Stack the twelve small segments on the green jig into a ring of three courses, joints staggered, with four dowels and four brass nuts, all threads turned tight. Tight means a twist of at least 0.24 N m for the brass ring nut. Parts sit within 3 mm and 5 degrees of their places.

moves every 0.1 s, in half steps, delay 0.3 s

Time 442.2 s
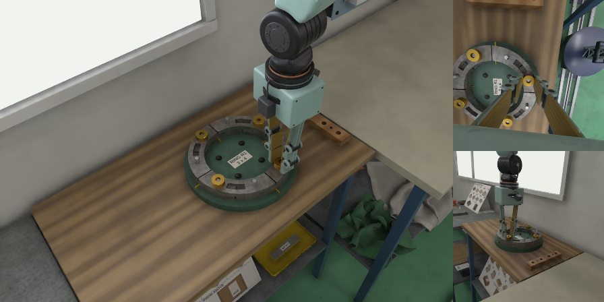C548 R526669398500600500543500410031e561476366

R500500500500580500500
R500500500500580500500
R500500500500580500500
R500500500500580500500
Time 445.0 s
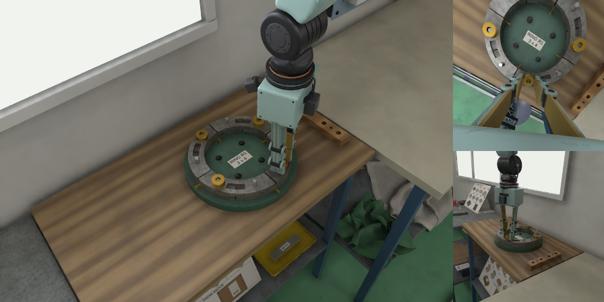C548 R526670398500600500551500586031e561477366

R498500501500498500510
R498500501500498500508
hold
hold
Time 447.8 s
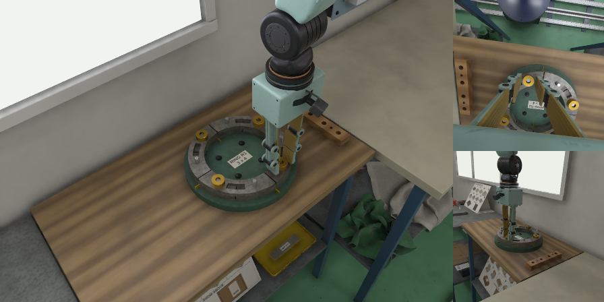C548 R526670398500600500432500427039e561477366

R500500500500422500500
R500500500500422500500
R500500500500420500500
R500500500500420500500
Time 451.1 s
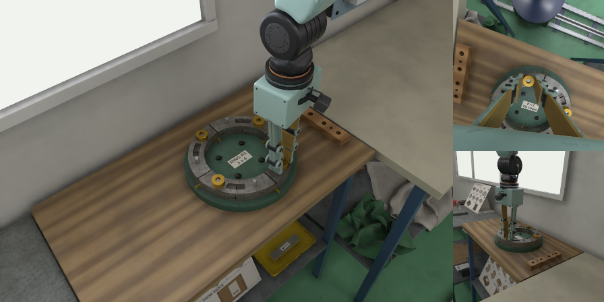C548 R526670398500600500425500434030e561477366

R500500500500580500500
R500500500500580500500
R500500500500580500500
R500500500500578500500
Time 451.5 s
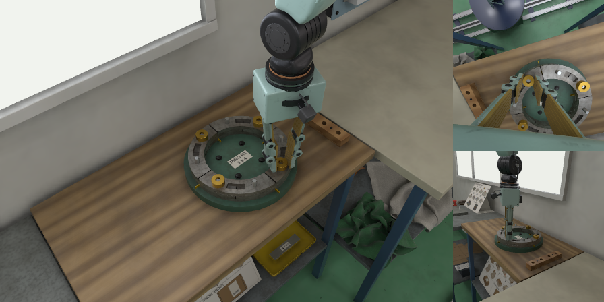C548 R526670398500600500401500489030e561477366

R500500500500580500500
R500500500500580500500
R500500500500580500500
R500500500500580500500
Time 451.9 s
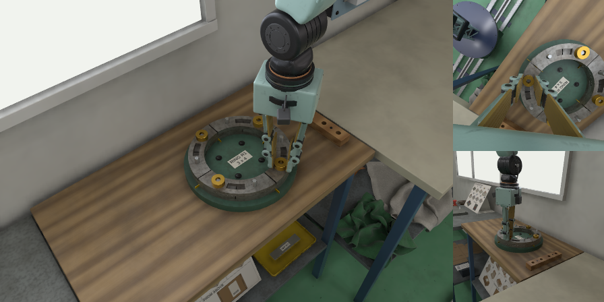C548 R526670398500600500412500547030e561477366

R500500500500580500500
R500500500500580500500
R500500500500580500500
R500500500500580500500
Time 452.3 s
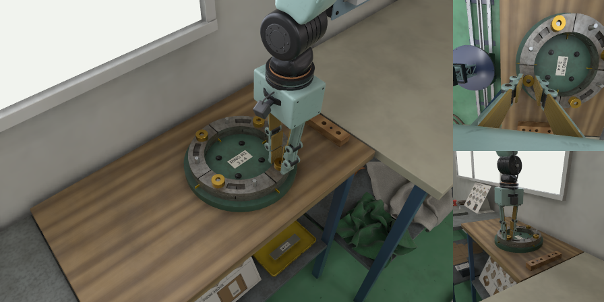C548 R526670398500600500455500590030e561477366

R500500500500580500500
R500500500500572500500
R500500500500562500500
R500500500500542500500
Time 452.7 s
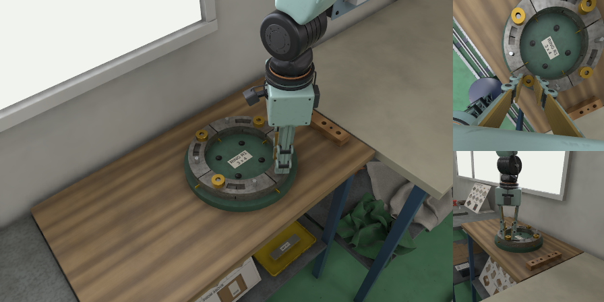C548 R526670398500600500515500599030e560477366

R500500500500518500500
hold
hold
R500500500500500500510
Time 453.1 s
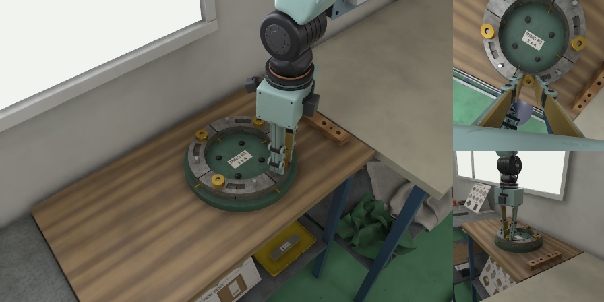C548 R526670398500600500552500585030e560477366

R500500500500500500508
hold
hold
R500500500500494500500
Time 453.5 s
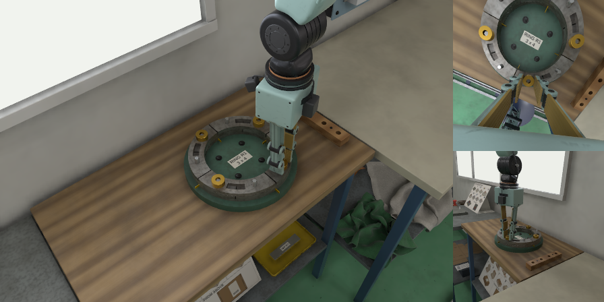C548 R526670398500600500553500585040e560477366

R500500500500474500500
R500500500500452500500
R500500500500434500500
R500500500500424500500
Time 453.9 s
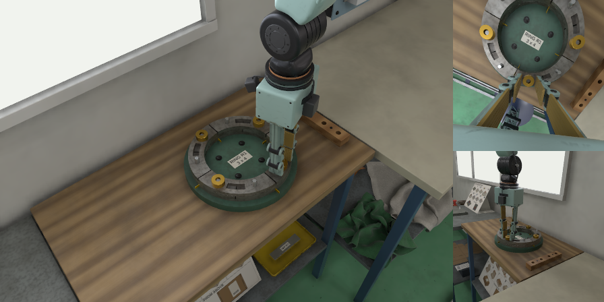C548 R526670398500600500545500589039e560477366

R500500500500420500500
R500500500500420500500
R500500500500420500500
R500500500500420500500
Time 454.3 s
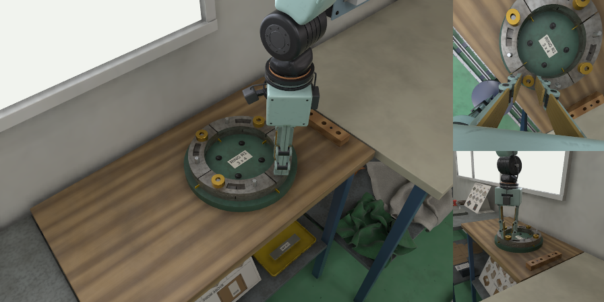C548 R526670398500600500492500600039e560477366

R500500500500420500500
R500500500500420500500
R500500500500420500500
R500500500500420500500
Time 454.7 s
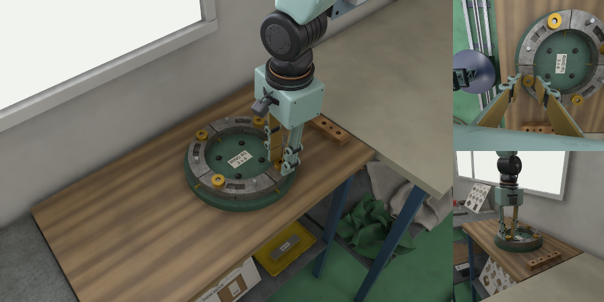C548 R526670398500600500436500577039e561477366

R500500500500422500500
R500500500500420500500
R500500500500420500500
R500500500500420500500
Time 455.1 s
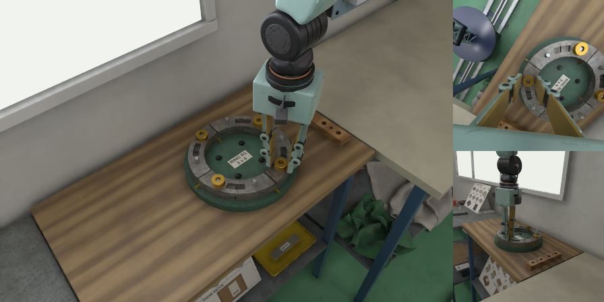C548 R526670398500600500404500526039e561477366

R500500500500420500500
R500500500500420500500
R500500500502420499500
R500500500502420499500
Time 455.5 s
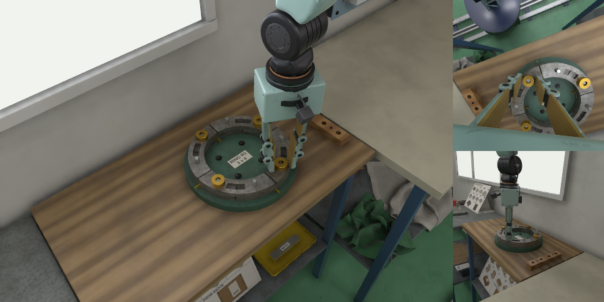C548 R526670398500600500406499466039e561477366

R500500500500420500500
R500500500500422500500
R500500500500422500500
R500500500500420500500
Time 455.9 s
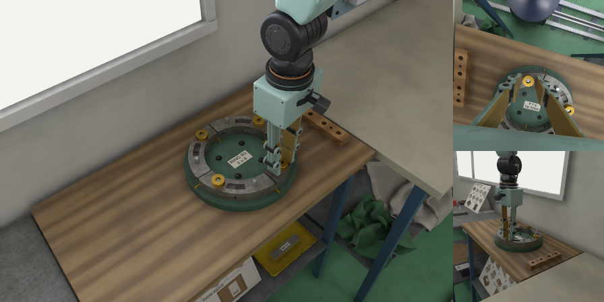C548 R526670398500600500443500418039e561477366

R500500500500420500500
R500500500500420500500
R500500500500420500500
R500500500500420500500
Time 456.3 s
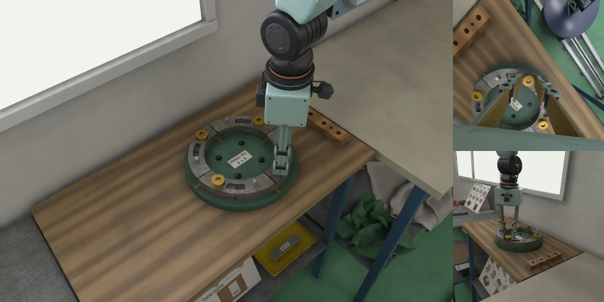C548 R526670398500600500500500400039e561477366

R500500500502420499500
R500500500502428499500
R500500500500442500500
R500500500500464500500
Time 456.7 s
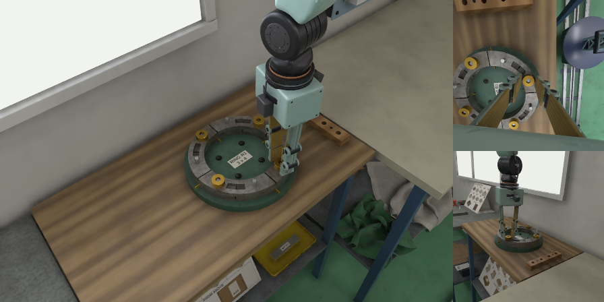C548 R526670398500600500558500418039e561477366

hold
hold
hold
R500500500500500500484
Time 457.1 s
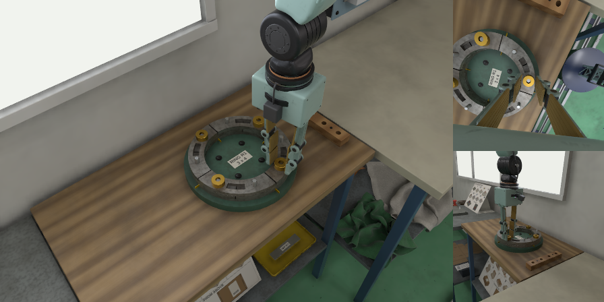C548 R526670398500600500579500439039e560477366

hold
hold
hold
R500500500500510500500
R500500500500530500500
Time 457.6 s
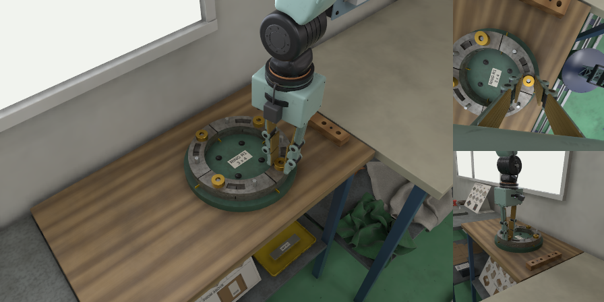C548 R526670398500600500579500438031e560477366

R500500500500552500500
R500500500500568500500
R500500500500576500500
R500500500498580501500
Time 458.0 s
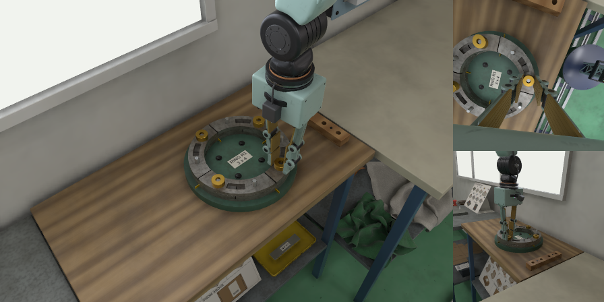C548 R526670398500600500568500427030e560477366

R500500500498580501500
R500500500500580500500
R500500500499580498500
R500500500500580500500
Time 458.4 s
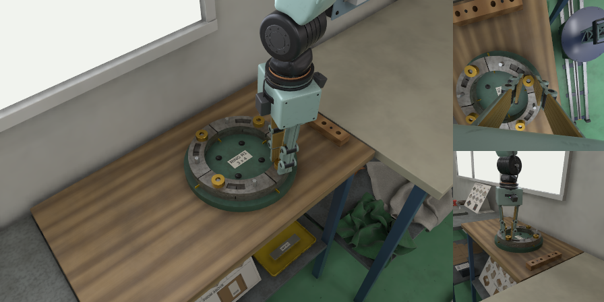C548 R526670398499600500517500401030e561477366

R500500500501580502500
R500500500500580500500
R500500500497580499500
R500500500498580501500
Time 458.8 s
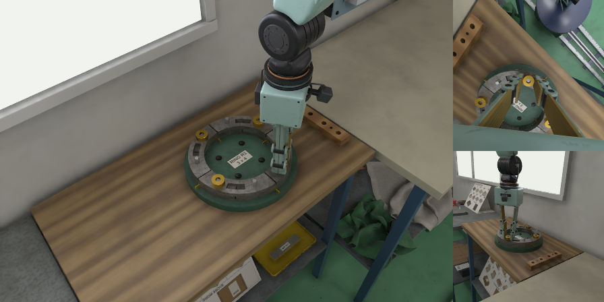C548 R526670398500600500457500410030e561477366

R499500498501580502500
R499500498501580502500
R500500500498580501500
R500500500498580501500
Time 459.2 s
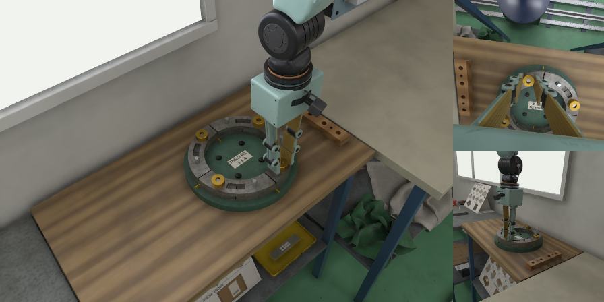C548 R526670398500600500413500451030e560477366

R500500500500580500500
R499500498500580500500
R499500498500580500500
R499500498498580501500
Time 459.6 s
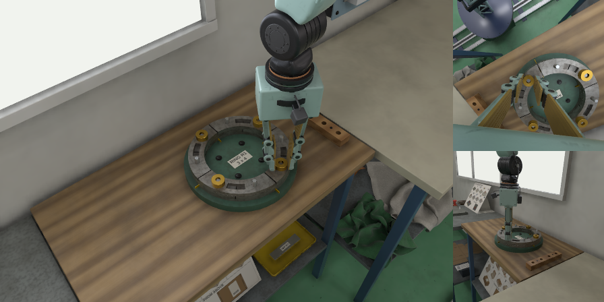C548 R526670398500600500401500510030e560477366

R499500498500580500500
R500500500500580500500
R500500500498578501500
R500500500499580503500
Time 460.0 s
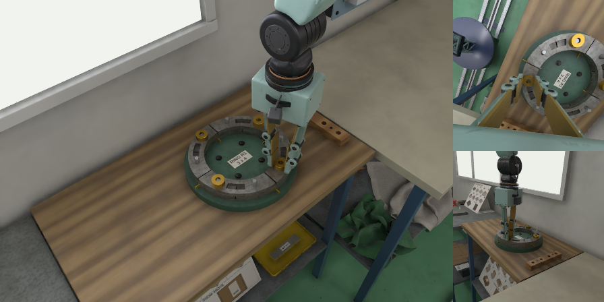C548 R526670398500600500425500566030e560477366

R499500498500580500500
R500500500501580497500
R500500500500578500500
R499500498501578502500
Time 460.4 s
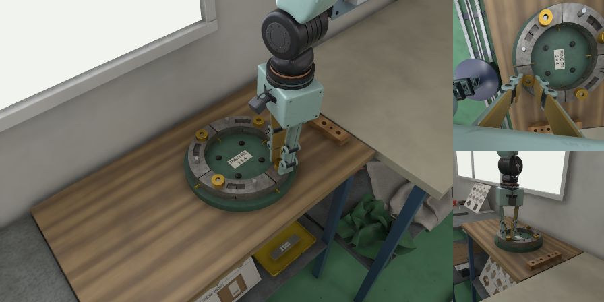C548 R526670398499600499476500597030e560477366

R499500498500572500500
R500500500500558500500
R500500500500534500500
hold
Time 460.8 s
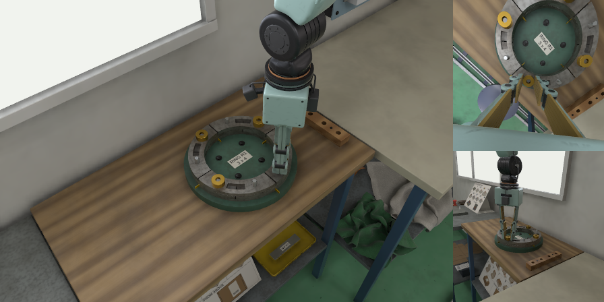C548 R526670398500600500533500594031e560477366

hold
R500500500500500500529
hold
hold
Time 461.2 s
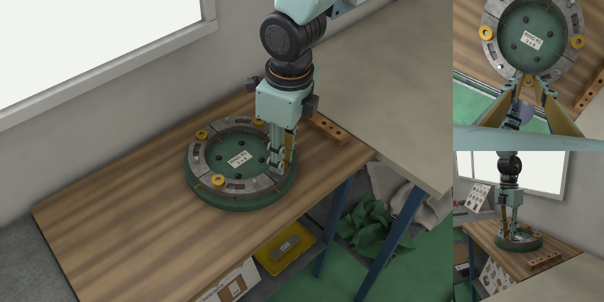C548 R526670398500600500552500585031e560477366

hold
hold
hold
R500498500
R500490500
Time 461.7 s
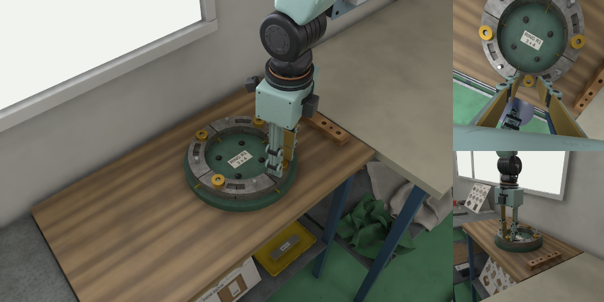C548 R526670398500600500552500585060e560477366

R500476500
R501450497
R506426494
R518410484
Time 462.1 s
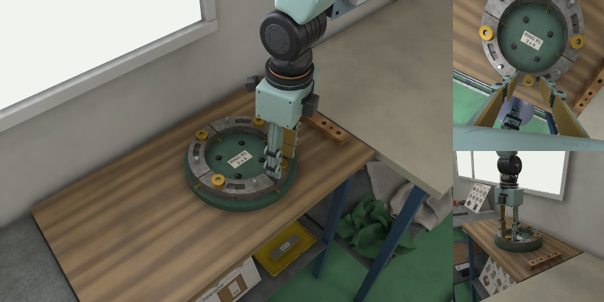C548 R526669398500600500552500585060e562475365

R528406477
R533418473
R532438475
R523458480
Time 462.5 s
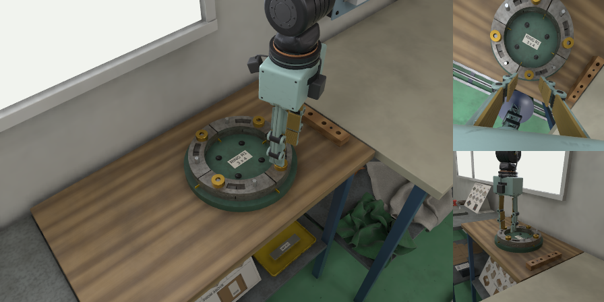C548 R529652395499600501552500585060e574463354

R517472486
R510484493
R505492496
hold
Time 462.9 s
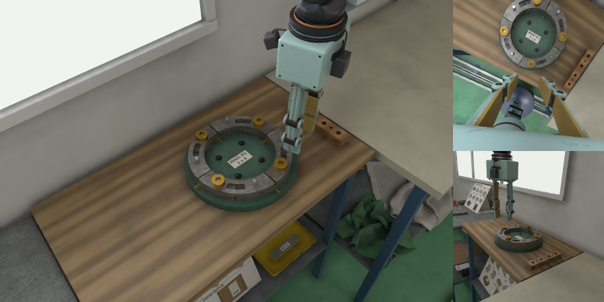C548 R535640390499600501552500585060e584456345

R500500500
R500500500
hold
hold
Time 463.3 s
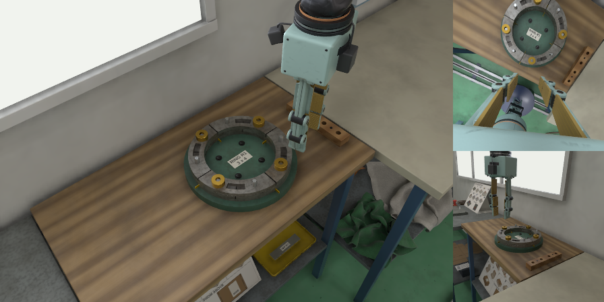C548 R536638390500600500552500585060e584455345

hold
hold
hold
hold
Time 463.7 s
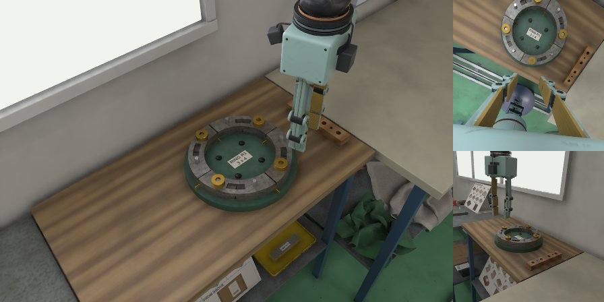C548 R536638390500600500552500585060e584455345

hold
hold
hold
hold
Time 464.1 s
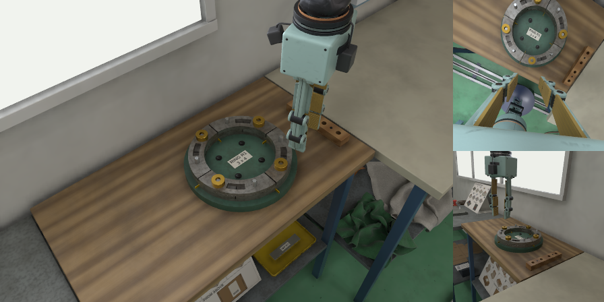C548 R536638390500600500552500585060e584455345

done
